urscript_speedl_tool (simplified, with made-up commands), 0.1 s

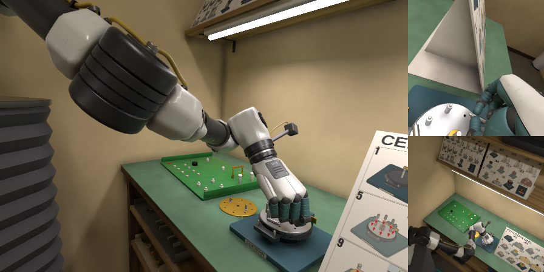R 189 259 430, 18 98 6, 33 0 -94, 0, tips 18 36 106, 19 54 108, 7 45 64, -10 42 57, -22 42 52. Base. Camera 323, 1 19 98, 100 -4 0

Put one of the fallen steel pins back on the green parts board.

speedl(in_tool([0.002, -0.008, -0.032, 0.00, 0.00, 0.00]), a=5)
rq_move(255)
set_thumb([-0.009, -0.020, 0.011])
set_index([-0.009, 0.020, 0.011])
set_middle([0.000, 0.001, 0.019])
set_ring([0.000, 0.000, 0.000])
set_little([-0.003, -0.013, 0.010])
set_base([0.000, 0.000, 0.00])
